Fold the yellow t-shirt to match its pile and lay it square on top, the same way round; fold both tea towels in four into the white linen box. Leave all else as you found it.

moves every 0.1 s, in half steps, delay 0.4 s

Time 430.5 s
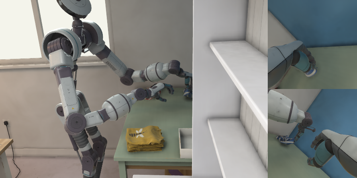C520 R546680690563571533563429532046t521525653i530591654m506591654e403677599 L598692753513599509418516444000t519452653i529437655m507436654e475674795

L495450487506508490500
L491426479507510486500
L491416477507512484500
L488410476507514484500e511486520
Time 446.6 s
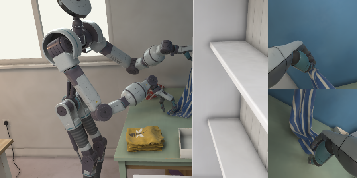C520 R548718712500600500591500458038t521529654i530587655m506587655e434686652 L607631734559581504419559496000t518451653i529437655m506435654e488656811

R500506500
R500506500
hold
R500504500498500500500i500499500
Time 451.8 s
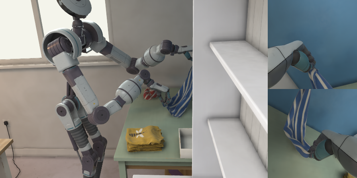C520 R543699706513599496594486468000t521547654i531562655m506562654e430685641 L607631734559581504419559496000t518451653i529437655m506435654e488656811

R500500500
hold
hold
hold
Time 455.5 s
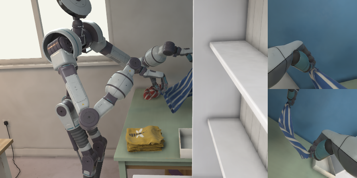C520 R535656664527596497596472491000t521547654i531562655m506562654e422669597 L612638740555584503417555495000t518451653i529437655m506435654e487655815

R495466460502496498500 L504506507
R497474470502496498500 L505502505
R498488484500498500500 L503504503
hold
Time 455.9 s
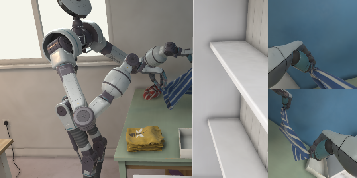C520 R533645652530595498595470497000t521547654i531562655m506562654e419662587 L613640741554584503416554495000t518451653i529437655m506435654e486655815

R500500500 L500500502
hold
hold
hold
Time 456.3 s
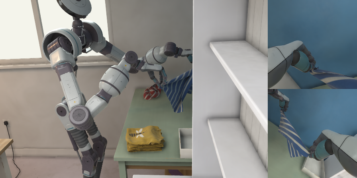C520 R532641647531595499595469499000t521547654i531562655m506562654e418660584 L613641742553585503416553495000t518451653i529437655m506435654e486655816

hold
L498498500
hold
hold
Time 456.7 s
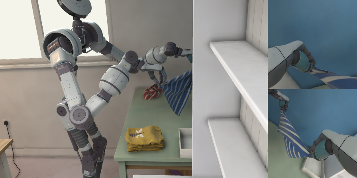C520 R532641647531595499595469499000t521547654i531562655m506562654e418660584 L613641742553585503416553495000t518451653i529437655m506435654e486655816

hold
hold
hold
hold
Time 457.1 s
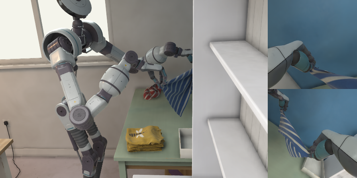C520 R532641647531595499595469499000t521547654i531562655m506562654e418660584 L613641742553585503416553495000t518451653i529437655m506435654e486655816

hold
hold
hold
hold
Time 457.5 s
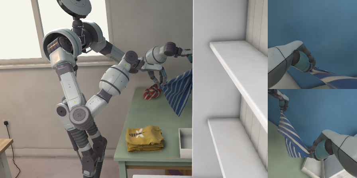C520 R532641647531595499595469499000t521547654i531562655m506562654e418660584 L613641742553585503416553495000t518451653i529437655m506435654e486655816

hold
hold
hold
hold
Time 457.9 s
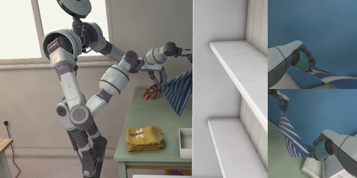C520 R532641647531595499595469499000t521547654i531562655m506562654e418660584 L613641742553585503416553495000t518451653i529437655m506435654e486655816

hold
hold
hold
hold
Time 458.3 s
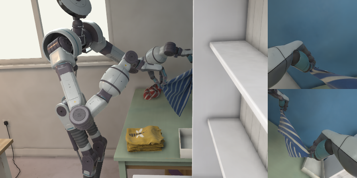C520 R532641647531595499595469499000t521547654i531562655m506562654e418660584 L613641742553585503416553495000t518451653i529437655m506435654e486655816

hold
hold
hold
R500500498 L498500500
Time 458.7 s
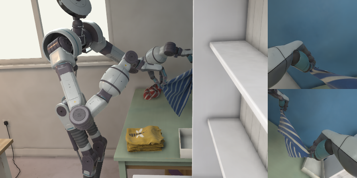C520 R532641647531595499595469499000t521547654i531562655m506562654e418660584 L613641742553585503416553495000t518451653i529437655m506435654e486655816

R499502494 L484506504498496502500
R497504488500498500500 L467512507499490504500
R496506484 L449520511501486504500
R496506482500496500500 L439524512501484504500
R496508482 L435528513499484506500e471522507
R496508482 L437530512499482506500e473520506
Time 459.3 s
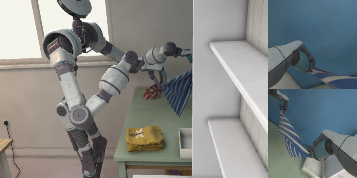C520 R532641647531595499595469499000t521547654i531562655m506562654e416660583 L611642743552585503415552493000t518451653i529437655m506435654e485657816

R496510484502498500500 L437534512501482506500
R496514484502496500500 L437538510501482506500
R496512484 L437536510499482506500
R497510486500496498500 L437536512499482506500
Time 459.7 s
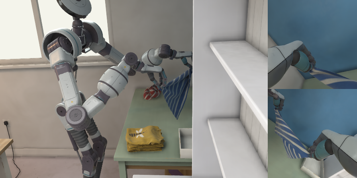C520 R531643643531595500595469501000t521547654i531562655m506562654e412659581 L598647746549587508415550484000t518450653i529437655m506435654e478662817

R497510488500496500500 L439536512499484506500e470520503
R497512488500496500500 L439538510499486506500e470518505
R498512490500496500500 L439538510499486506500
R498514490500496500500 L440542507499486506500
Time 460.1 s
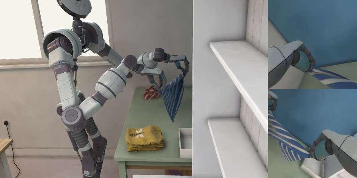C520 R531645640531595501595469502000t521547654i531562655m506562654e407658579 L585654748545588513416547472000t518450653i529437655m506435654e471668817

R498516490500494500500 L446546506499484506500
R496520491500494500500 L458552503500482508500
R498524492500498500500 L494552493501492506500e489512486
R499526494500504500500 L531546483500504502500e506500490
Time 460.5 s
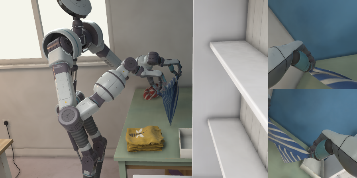C520 R530648638531595502595469505000t521547654i531562655m506562654e404657577 L572662751540590516418544464000t518450653i529437655m506435654e463672818

R502528498500506500500 L555538481500510502500e516496490
R500528500500506500500 L563536480500510502500e521496485
R500524500 L563534478500512498500e520494487
R498526500500504500500 L558538477499516496500e515496495
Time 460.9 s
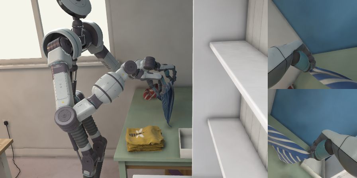C520 R529652636531595502595469508000t521547654i531562655m506562654e400658576 L567672750536591519419541458000t518450653i529437655m506435654e460675815

R500526500500506500500 L550546474500518498500e508498498
R500524502 L546548475499518496500e506498499
R500522500500504498500 L545546473499518494500
R498528500500504500500 L542554470499520496500
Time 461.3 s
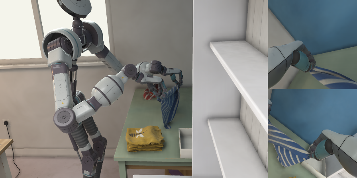C520 R530658635531595501595469504000t521547654i531562655m506562654e398660578 L579680746537591516416540464000t518450653i529437655m506435654e464674813

R500526500500506500500 L542552466499520496500
R500526500500506500500 L544548468501520496500
R500530500500506500500e490508508 L542550466499522496500
R500528500e490508508 L543548466499522494500
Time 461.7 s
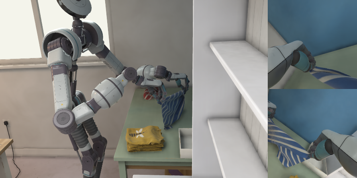C520 R530663636531595500595469501000t521547654i531562655m506562654e395663581 L589690740540591512413542475000t518450653i529437655m506435654e466674811

R500528500500504500500e488512511 L543544464499522494500
R500532502500506500500e489516515 L543546462499524496500
R500530502500506498500 L546538459499524494500
R500530500500506498500 L546534459499522494500
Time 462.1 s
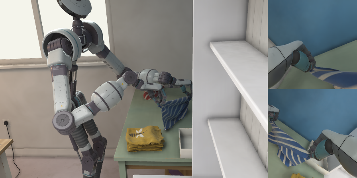C520 R530669635531595499595469497000t521547654i531562655m506562654e394666583 L598700733543590506411544488000t518450653i529437655m506435654e469673808

R500528500500506500500 L542530460497520495500e528490479
R500522500500506500500 L541520462497518495500
R500518500500506500500 L534516470499514496500
R500514500 L525510476499512496500
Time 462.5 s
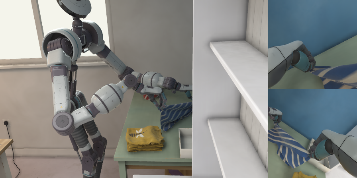C520 R530675636531595498595469494000t521547654i531562655m506562654e391669586 L608709724547588500412547502000t518450653i529437655m506435654e474672804

R500508500500502500500 L513504487
hold
R498500500
L500500500
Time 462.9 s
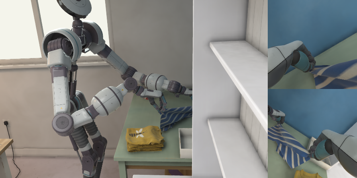C520 R530680636531595497594469490000t521547654i531562655m506562654e390671589 L615713717548587494413549511000t518450653i529437655m506435654e479670799

hold
hold
R502502502
R505506505 L502498500t506477491i500517493m500505497
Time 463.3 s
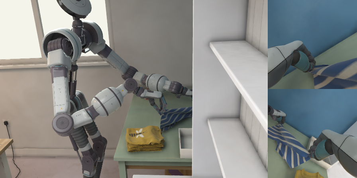C520 R530681636531595496594469489000t521547654i531562655m506562654e390672589 L616713716549587493414550513000t518450653i529437655m506435654e479670799

R506506509 L502498502t504497497i500498498m500492499
R506506509 L502498502t503516501i499482501m500487500
R506506507 L502498502t502522502i498473501m501482500
R506506507 L502496500t502523502i499483500m500484501
R506506507 L502496500t500511500i500490499m500491500
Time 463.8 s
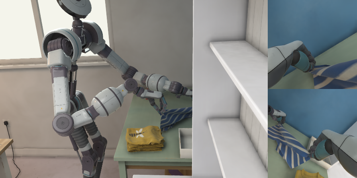C520 R530681636531595496594469489000t521547654i531562655m506562654e391672590 L617713716549587492414550513000t519449652i532439654m505434654e479670799

R506506507 L502496502t500504500i500496500m500497500
R506506507
R506506507 L502498502
R503504505
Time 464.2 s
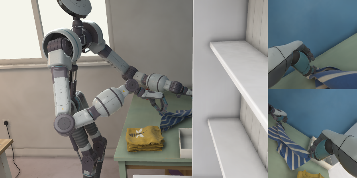C520 R532683638531595496594469489000t521547654i531562655m506562654e392673592 L617713716549587492414550513034t522470653i530417654m506414654e480669799

hold
hold
hold
L500496500
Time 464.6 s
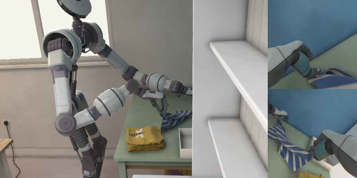C520 R533684639531595496594469489000t521547654i531562655m506562654e393674593 L617712716549587492414550513038t522471653i530413654m506413654e480669799

L498476500501498504500
L495452503499494506500
L485436507500490510500e517478519
L469438509502486516500
L450448507502482520500
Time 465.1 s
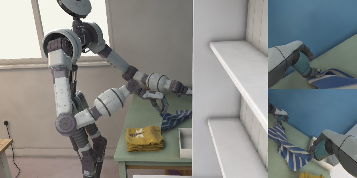C520 R533684639531595496594469489000t521547654i531562655m506562654e393674593 L617711716548587493414549513038t522471653i530413654m506413654e480669799

L431466503501480524500
L418480502501482524500e491508504
L416484500501482522500e489508505
L414490499501482522500e487512499
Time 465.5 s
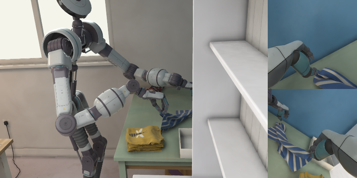C520 R533684639531595496594469489000t521547654i531562655m506562654e393674593 L611698718540591497409541504038t522471653i530413655m506413654e482666803

L413496497501482522500e486516493
L415508497499484525500e481518490
L419518494499486523500e479520490
L427524494499488521500
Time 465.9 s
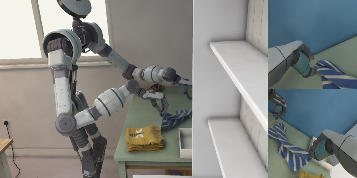C520 R533684639531595496594469489000t521547654i531562655m506562654e393674593 L593695718526597501404526491038t522471653i530413655m506413654e479668804

L435532494498490519500
L452526495499492515500
L464524496500494510500
L481514496499498506500
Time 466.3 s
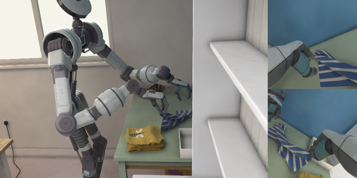C520 R533684639531595496594469489000t521547654i531562655m506562654e393675593 L575698717511599501402511481038t522471653i530413655m506413654e474672803

L494506499
hold
hold
hold
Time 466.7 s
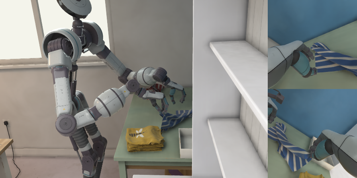C520 R533684639531595496594469489000t521547654i531562655m506562654e393675593 L567703716504600501403504477038t522471653i530413655m506413654e471675801

hold
Le492508490
Le475524471
Le461536453
Le457540446
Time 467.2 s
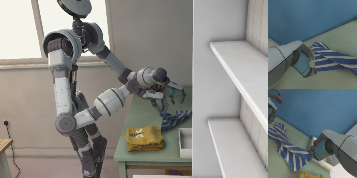C520 R533684639531595496594469489000t521547654i531562655m506562654e393675593 L567703717503600500403503478038t522471653i530413655m506413654e471675801

Le456538442
Le457536438
Le459532435
L500502500e458530434
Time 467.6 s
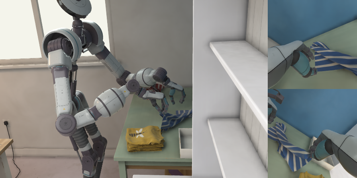C520 R533684639531595496594469489000t521547654i531562655m506562654e393674593 L567703717503600500403503478038t522471653i530413655m506413654e464681793

Le457526430
Le460522431
L500500500
L498502502502498500500e490504482
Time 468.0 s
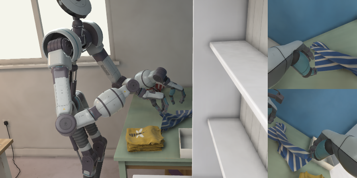C520 R533684639531595496594469489000t521547654i531562655m506562654e393674593 L567703716503600500403503478038t522471653i530413655m506413654e455688780

hold
hold
hold
hold
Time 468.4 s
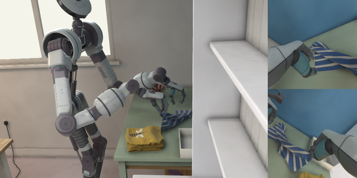C520 R533684639531595496594469489000t521547654i531562655m506562654e393674593 L567703716503600500403503478038t522471653i530413655m506413654e450691771

hold
L501512496500502500500i500499500m500499500e508496519
L501528494498502502500e515492540
L498540492498502502500e517490547
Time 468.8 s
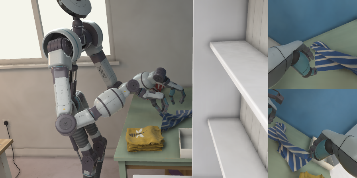C520 R533684639531595496594469489000t521547654i531562655m506562654e393674593 L567703717503600501403503477038t522471653i530413655m506413654e450691770

L498544492498504502500e516490544
L498544490e506496525
L500540492498502502500e498500509
L498532492498502502500
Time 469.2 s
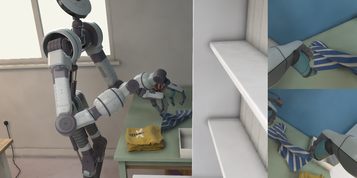C520 R533684639531595496594469489000t521547654i531562655m506562654e393674593 L567708715502600501402502478039t522471653i530412655m506412654e452690777

L499524494
hold
L500504500
hold
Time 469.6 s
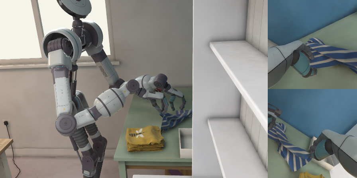C520 R533684639531595496594469489000t521547654i531562655m506562654e393674593 L567716714501600500402501480039t522471653i530412655m506412654e453689780

hold
hold
hold
L500504500
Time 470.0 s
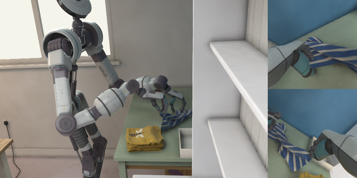C520 R533684639531595496594469489000t521547654i531562655m506562654e393674593 L567718713500600500402500480039t522471653i530412655m506412654e452690780

L500506500
L500508498
L500506498
L500506500
L500506502
L500508502
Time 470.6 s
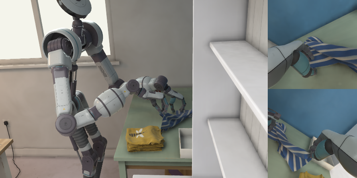C520 R533684639531595496594469489000t521547654i531562655m506562654e393674593 L567719713500600500402500480039t522471653i530412655m506412654e452690780

L500508500
hold
Lm500500501
hold
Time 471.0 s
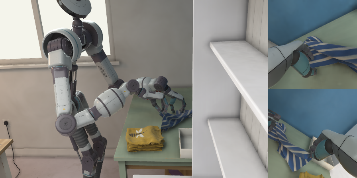C520 R533684639531595496594469489000t521547654i531562655m506562654e393674593 L567719713501600500402501480038t522471653i530413654m506413654e451690780

hold
Lt500497500i500502500m500502500
Lt500495500i500504500m500505500
L500506500i500504500
Lt500494500i500504500m500505500
Lt500494499i500504500m500505500
L500506502t500494499i500504500m500505500
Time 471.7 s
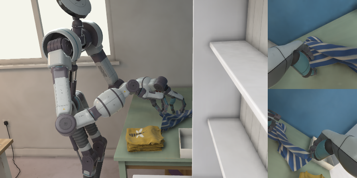C520 R533684639531595496594469489000t521547654i531562655m506562654e393674593 L567719713501600500402501480037t521471653i530413654m506414654e452690779

Lt500494499i500504500m500505500
Li500504500m500504500
Lt500497500i500504500m500504500
Li500504500m500504500
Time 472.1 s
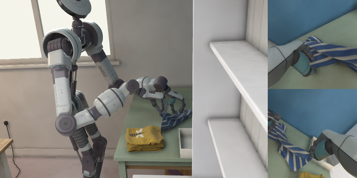C520 R533684639531595496594469489000t521547654i531562655m506562654e393674593 L567719713500600500402500480027t521466653i530418654m506421654e452690779

Lt500497500i500504500m500504500
Lt500497500i500505500m500504500
Lt500497500i500505500m500504500
Lt500497500i500505500m500504500
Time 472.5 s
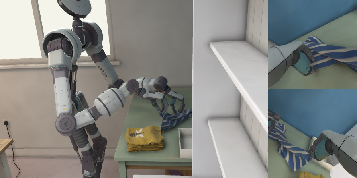C520 R533684639531595496594469489000t521547654i531562655m506562654e393674593 L567719713501600500402501480017t521462653i530423654m506426654e451690780

Lt500497500i500505500m500505500
L498508500t500496500i500505500m500505500
Li500506500m500505500
Lt500496500i500506500m500505500
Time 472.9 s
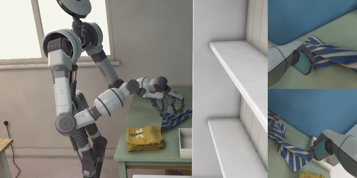C520 R533684639531595496594469489000t521547654i531562655m506562654e393674593 L567719713501600500402501480009t522458653i530428655m506431654e451690780

Lt499496500i500507499
L500508498t499496500
Lt499495500
L500506500t500494500i500502499
